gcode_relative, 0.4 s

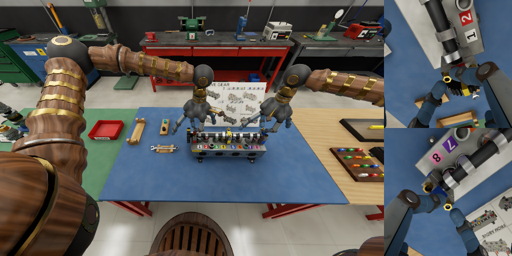R 627 -284 181, 0 0 -100, 97 23 0, 16, tips 0 -18 178, 127 0 171, -1 18 179, -127 0 171. L 567 78 180, -1 9 -100, -84 -53 -4, 14, tips 0 17 177, 117 0 176, -1 -17 178, -120 0 176. Base. Head 10 48. Camera 115 12 690, 65 12 -75, 18 -98 0

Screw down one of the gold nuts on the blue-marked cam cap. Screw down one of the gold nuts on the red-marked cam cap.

T1 G91 G1 X-0.1 Y-0.5 Z-1.2 A0.4 B0.0 C39.0 S18.3
T1 M100 (index) 10.0 0.0 -7.4
T1 M100 (ring) -9.0 0.0 -6.3
T2 G91 G1 X-0.2 Y0.1 Z-2.3 A0.0 B-2.9 C32.6 S18.5
T2 M100 (thumb) 0.0 1.9 1.0
T2 M100 (index) 19.3 0.0 -13.2
T2 M100 (middle) 1.1 -2.5 1.5
T2 M100 (ring) -18.5 0.0 -12.1
